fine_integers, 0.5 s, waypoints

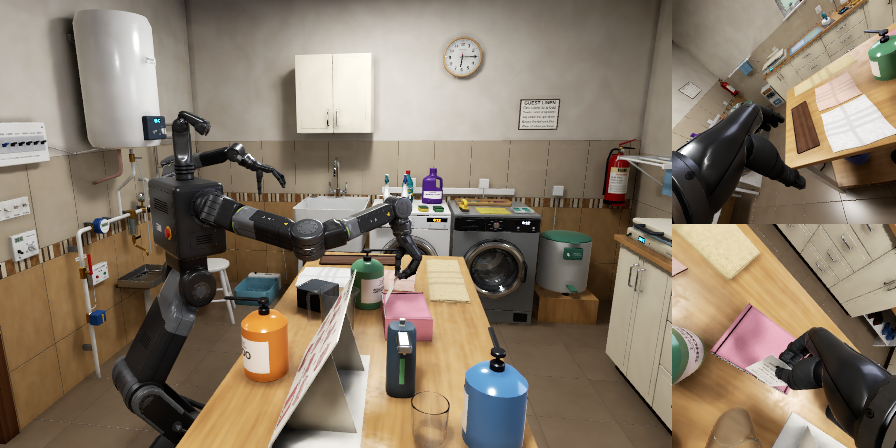R 450 -586 1046, -32 28 -90, 68 -59 -43, 0, tips 15 43 124, 21 54 125, 4 53 125, -13 49 121, -28 51 109. L 449 201 1234, 21 -15 -97, -79 55 -26, 94, tips 15 8 124, 21 -101 125, 4 -101 126, -13 -101 122, -28 -101 104. Base. Camera -566 -1540 1537, 61 76 -23, 78 -62 -1
45028,-58582,104638,-24850,-11312,2529,0,1515,4280,12405,2114,5435,12528,439,5306,12529,-1265,4881,12145,-2795,5057,10937,44947,20068,123361,-13850,26633,-3520,9413,1505,767,12437,2076,-10148,12530,411,-10143,12562,-1282,-10116,12171,-2776,-10062,10435,0,0,0

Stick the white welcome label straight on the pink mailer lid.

45133,-58493,104799,-24845,-11323,2532,0,1591,5285,12086,2070,4872,12320,451,4829,12257,-1264,4956,12142,-2780,5128,10922,44984,20049,123340,-13854,26639,-3530,9416,1510,776,12466,2067,-10219,12529,414,-10159,12561,-1278,-10132,12168,-2819,-10089,10486,12,-1,0
